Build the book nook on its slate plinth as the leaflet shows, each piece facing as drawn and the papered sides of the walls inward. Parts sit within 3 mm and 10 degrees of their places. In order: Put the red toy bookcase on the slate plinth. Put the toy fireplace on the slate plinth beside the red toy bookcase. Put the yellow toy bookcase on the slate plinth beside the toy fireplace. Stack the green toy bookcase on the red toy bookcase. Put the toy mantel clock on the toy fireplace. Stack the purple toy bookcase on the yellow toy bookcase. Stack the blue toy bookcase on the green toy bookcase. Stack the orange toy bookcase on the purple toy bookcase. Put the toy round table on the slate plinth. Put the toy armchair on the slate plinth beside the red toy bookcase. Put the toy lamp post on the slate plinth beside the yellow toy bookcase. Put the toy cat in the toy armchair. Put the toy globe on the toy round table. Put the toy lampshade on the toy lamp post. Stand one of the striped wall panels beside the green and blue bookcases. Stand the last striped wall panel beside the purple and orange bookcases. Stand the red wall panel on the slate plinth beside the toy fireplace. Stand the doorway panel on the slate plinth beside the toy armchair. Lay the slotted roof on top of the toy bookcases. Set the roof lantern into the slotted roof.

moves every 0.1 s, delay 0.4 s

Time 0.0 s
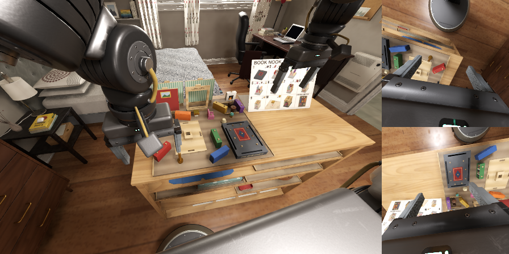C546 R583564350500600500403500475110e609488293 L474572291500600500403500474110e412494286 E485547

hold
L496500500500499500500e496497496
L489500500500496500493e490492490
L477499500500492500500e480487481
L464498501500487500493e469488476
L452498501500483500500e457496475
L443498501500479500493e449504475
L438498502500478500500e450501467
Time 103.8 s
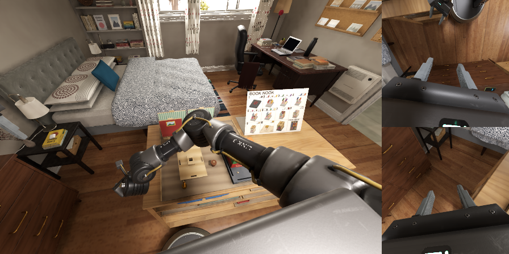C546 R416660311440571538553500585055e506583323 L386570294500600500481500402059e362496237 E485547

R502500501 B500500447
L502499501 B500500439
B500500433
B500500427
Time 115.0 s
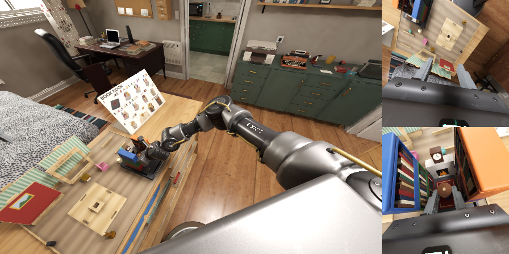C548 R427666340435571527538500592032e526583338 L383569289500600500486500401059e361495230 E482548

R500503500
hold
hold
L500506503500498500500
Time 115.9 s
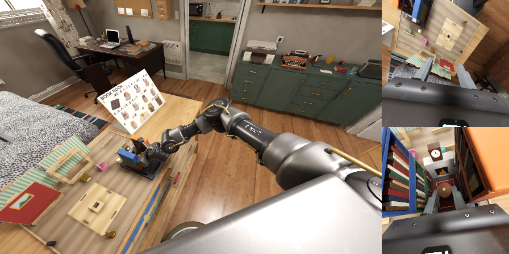C548 R427668340434571527538500592032e525585337 L382570289500600500487500401059e361495231 E482548

R508496498 L496558529500478504500e502525543
R512493496 L496559529500477504500e504529545
R516491494 L497559529500477504500e501540544
R518491493 L497558529500478503500e503545543
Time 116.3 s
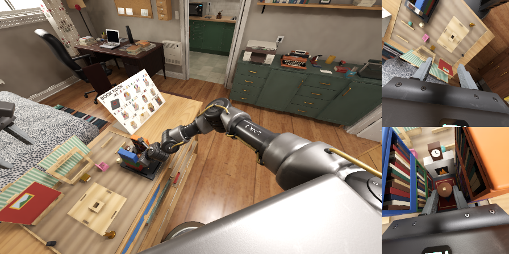C548 R427668339434571527538500592037e525585337 L381584296498600499506499400062e359501241 E482548

R518491493 L496558529499478503500
R519489493 L495559529499478503500
R524487495499500498500 L496560529499477503500e514549538
R532484497498500496500 L496559529499477503500e516553535
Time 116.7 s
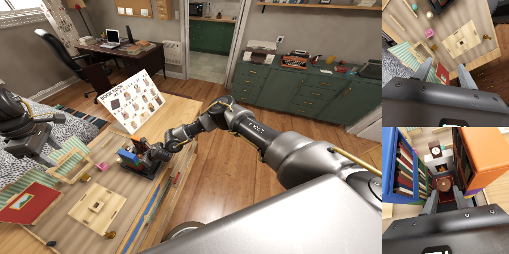C548 R431666338434570527538500592037e529583339 L380608308493600497537499407062e361514259 E482548

R541480500497500494500 L496557528498478503500e521552533
R549476502496500492500 L497555526498480503500
R556472504496500490500e533457511 L498548521499484502500
R560471505496500488500e532450509 L498538516500488502500
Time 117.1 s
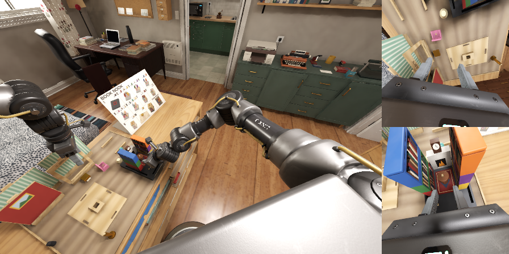C548 R441661335436572527538500592037e539578343 L378635321491599491567499425062e367538279 E482548

R561470505495500488500e534449506 L498525510500492501500
R561470505495500488500 L499514505
R561470506495500488500 L499506502e501510500
R561470506495500488500
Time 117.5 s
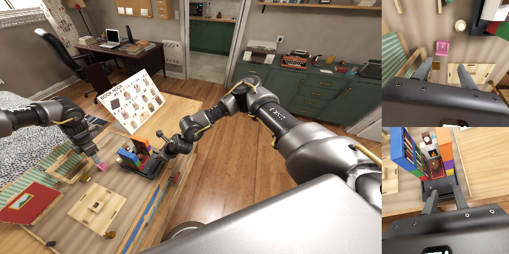C548 R458652335442578523538500592037e549567346 L377654329491599485582499443062e375552288 E482548

R562471506495500487500
R563470506495500487500e541459486 L500499500
R563470506495500487500e541461483
R562470506495500488500e542467480
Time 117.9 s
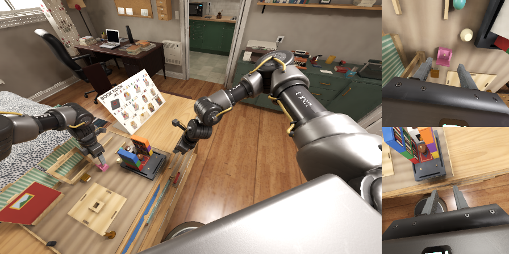C548 R486638338457588518538500592037e568544346 L377662332492598484586499449062e380560291 E482548

R562470505495500488500e541470477
R562470505495500488500e539473475
R562469506495500487500
R561469506495500488500
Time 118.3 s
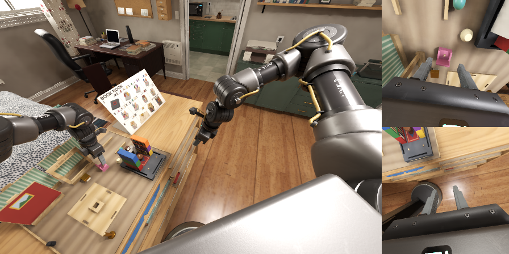C548 R507628340470595512538500593037e581533342 L377662332492598485586500449062e379560291 E482548

R556472505495500489500
R548477504496500490500
R535483504497500492500
R523489503498500495500e506491491
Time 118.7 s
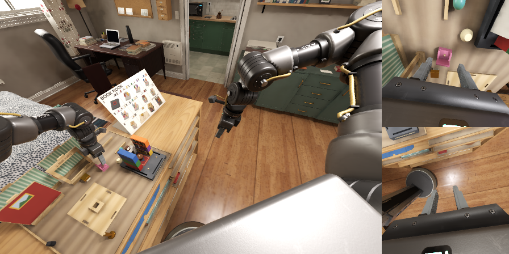C548 R535614342487599505538500593037e601520329 L377661332492598485586500449062e379560291 E482548

R511494501499501497500e500494496
Re499496499
hold
hold
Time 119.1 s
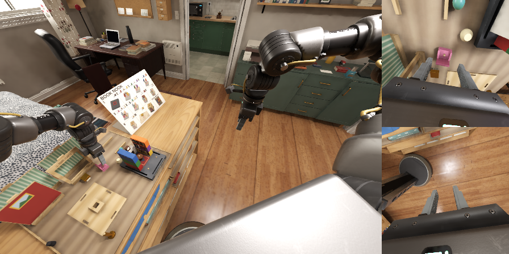C548 R551606343497600501538500593037e608518324 L377661332491598485586500449062e379560291 E482548

hold
L500501500
L499503500
R500500500 L498506500
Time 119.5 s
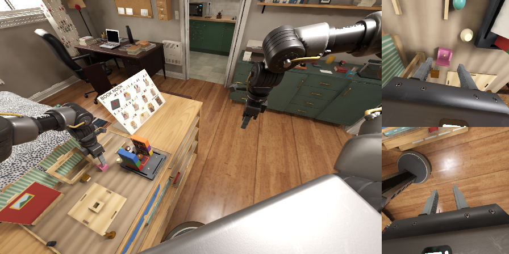C548 R554605343500600500538500592037e608516322 L377662332492598485586500449062e379560291 E482548

L498510500
L499514500
L499517499
L499519500e504519499
L500521499
